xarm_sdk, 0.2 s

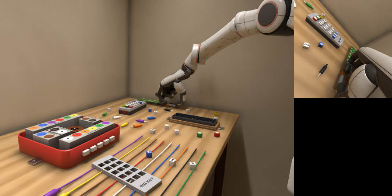R 920 53 14, 12 -14 -98, 74 67 -1, 24, tips 24 35 155, 24 99 157, 9 62 105, -14 57 93, -30 56 84. Base. Camera -55 529 281, 92 -32 -21, -33 -94 3
arm.set_servo_cartesian([920.2, 52.8, 14.3, -179.5, 10.6, 131.9])
arm.set_gripper_position(150)
arm.move_thumb(23.8, 35.0, 154.9)
arm.move_index(23.7, 98.9, 156.6)
arm.move_middle(9.0, 61.9, 104.8)
arm.move_ring(-14.2, 57.4, 93.1)
arm.move_little(-30.1, 55.6, 84.2)
base.move(0.0, 0.0, 0.0)

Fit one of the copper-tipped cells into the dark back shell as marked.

arm.set_servo_cartesian([920.0, 52.5, 15.1, -179.5, 10.6, 131.9])
arm.set_gripper_position(53)
arm.move_thumb(24.8, 46.0, 150.9)
arm.move_index(25.7, 87.9, 152.6)
arm.move_middle(9.0, 60.8, 100.5)
arm.move_ring(-14.2, 57.4, 89.7)
arm.move_little(-29.1, 55.6, 80.7)
